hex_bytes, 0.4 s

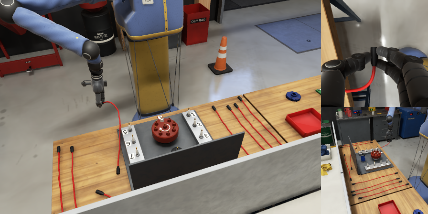R -396 913 1064, -11 99 -2, -14 1 99, 7, tips 0 -17 175, 15 13 178, -15 13 177. Base. Camera 1003, -3 67 74, 100 4 0

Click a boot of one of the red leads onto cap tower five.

4F64F360C82F4279FFFFF800800800800800800800800800800800800
